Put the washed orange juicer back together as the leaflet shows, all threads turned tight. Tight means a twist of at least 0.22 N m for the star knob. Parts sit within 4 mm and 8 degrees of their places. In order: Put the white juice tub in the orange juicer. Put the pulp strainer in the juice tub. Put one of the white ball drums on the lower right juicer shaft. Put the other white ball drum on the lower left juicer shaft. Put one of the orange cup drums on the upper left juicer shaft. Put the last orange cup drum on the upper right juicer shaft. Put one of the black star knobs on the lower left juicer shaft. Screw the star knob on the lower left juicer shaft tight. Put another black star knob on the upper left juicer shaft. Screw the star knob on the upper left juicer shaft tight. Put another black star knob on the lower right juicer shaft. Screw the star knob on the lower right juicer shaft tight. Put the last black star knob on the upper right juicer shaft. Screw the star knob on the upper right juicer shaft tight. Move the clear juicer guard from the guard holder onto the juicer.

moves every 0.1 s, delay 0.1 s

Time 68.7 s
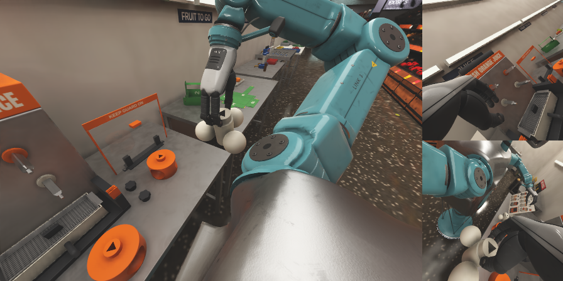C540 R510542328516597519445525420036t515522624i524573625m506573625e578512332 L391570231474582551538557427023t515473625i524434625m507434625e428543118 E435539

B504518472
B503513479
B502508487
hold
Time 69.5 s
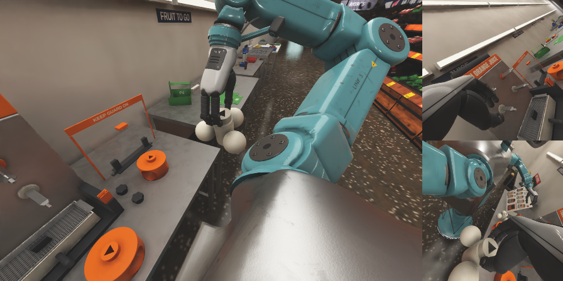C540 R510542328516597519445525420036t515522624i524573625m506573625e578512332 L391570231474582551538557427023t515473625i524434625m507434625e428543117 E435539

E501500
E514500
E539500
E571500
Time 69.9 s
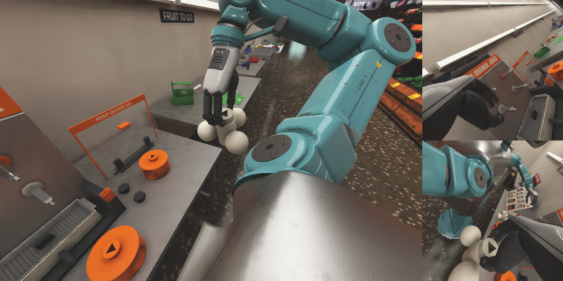C540 R513542327516597519443525422036t515522624i524573625m506573625e582512330 L391570234475582552536557426023t515473625i524434625m507434625e424543120 E436539

E603500
E627500
E642500
E645500
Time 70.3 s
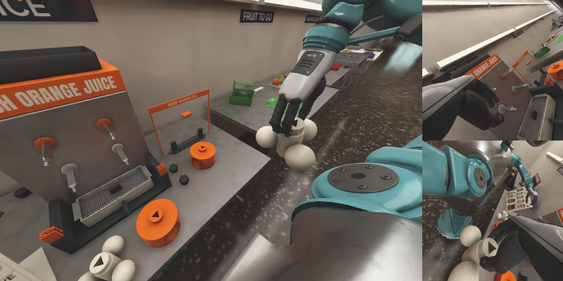C540 R555542313523597510414525455036t515522624i524573625m506573625e618512285 L405570282500582557500557418023t515473625i524434625m507434625e384543165 E462539

E636500
E615500
E586500
E551500
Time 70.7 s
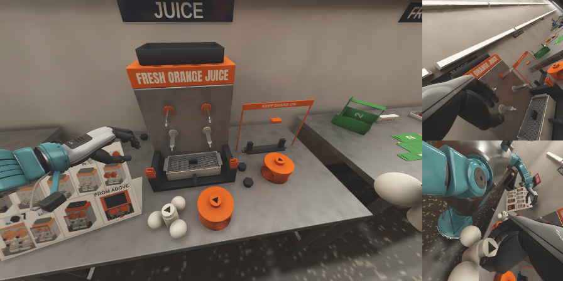C540 R592542270524597496404525509036t515522624i524573625m506573625e630512212 L450570327532582548455557432023t515473625i524434625m507434625e369543240 E496539

hold
hold
hold
hold
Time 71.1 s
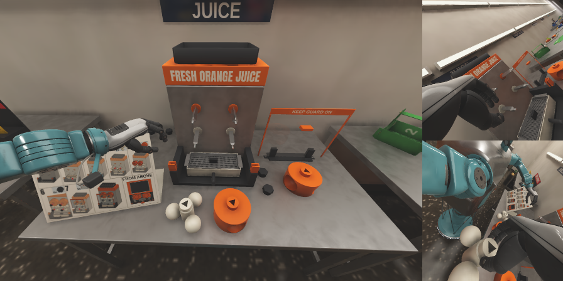C540 R597542259524597493405525521036t515522624i524573625m506573625e627512196 L463570333537582543447557438023t515473625i524434625m507434625e371543257 E503539

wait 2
R495507510502502505500
R490515522503505510500
R486521531504507513500
R483524536505508515500
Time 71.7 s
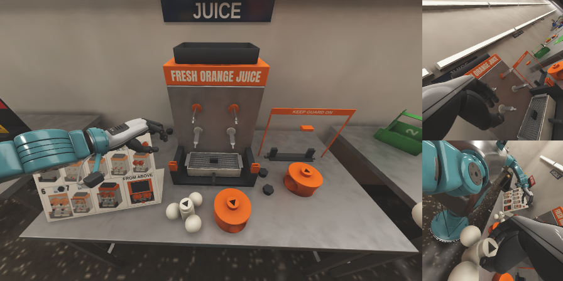C540 R595545263516598494405517525036t515522624i524573625m506573625e628514199 L463570333537582543447557438023t515473625i524434625m507434625e371543257 E503539

R481526539506510515500
R479526541505511513500
R477525542505511511500t502523494i498487498m500488496
R476524542505512510500e509515527
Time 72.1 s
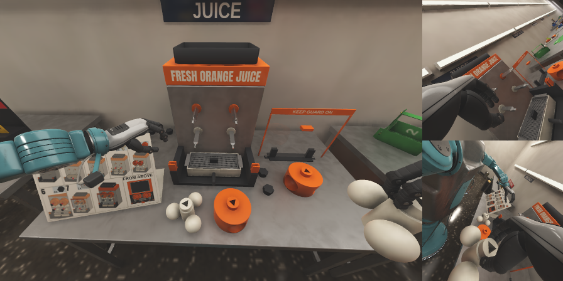C540 R586556280495600500408496539036t515522624i524573625m506573625e633521207 L463570333537582543447557438023t515473625i524434625m507434625e371543257 E503539

R474522541505513509500
R472521541504514507500
R471521540504515506500t502522494i498488497m500489496
R470521540505516506500t502521495m500490496
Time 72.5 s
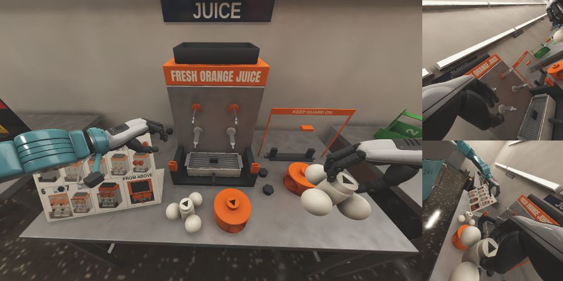C540 R575567298484598508418482554036t515521624i523573626m506573625e637531221 L463570333537582543447557438023t515473625i524434625m507434625e371543257 E503539

R469520539506518505500
R468518538507518505500
R467517535508518506500t501523494
R467518531509517506500
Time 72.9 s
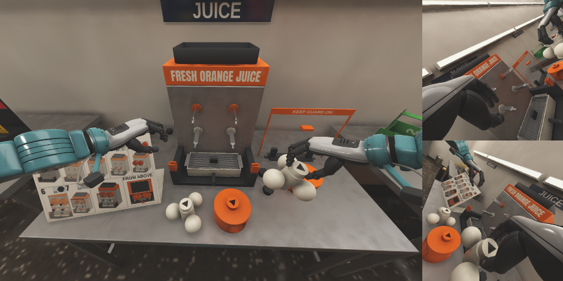C540 R562576315479596519435472571037t515521624i523573625m506572625e635557239 L463570333537582543447557438023t515473625i524434625m507434625e371543257 E503539

R469517527510516505500
R470516525511516505500t502524493i499488497m500490496
R471515520512516506500
R473515515513515506500
